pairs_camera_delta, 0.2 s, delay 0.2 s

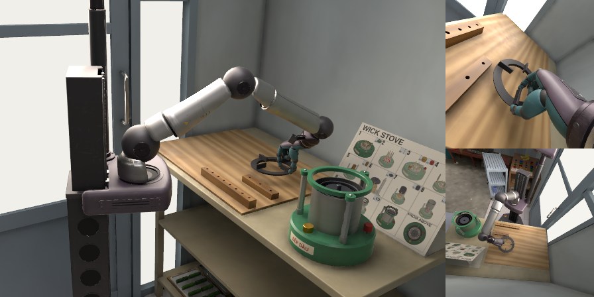R 232 69 1780, -12 89 44, -58 -42 70, 26, tips 15 18 124, 15 74 125, 6 45 63, -10 42 56, -22 41 51. Base. Camera 776, 6 -93 -37

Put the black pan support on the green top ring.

position x=+1 y=-14 z=-7 rotation rx=+0.3 ry=+1.3 rz=+0.7 grip=-15 thumb thumb_x=+1 thumb_y=+20 thumb_z=-4 index index_x=+2 index_y=-20 index_z=-5 middle middle_x=+0 middle_y=+0 middle_z=+0 ring ring_x=+0 ring_y=+0 ring_z=+0 little little_x=+1 little_y=-1 little_z=+1
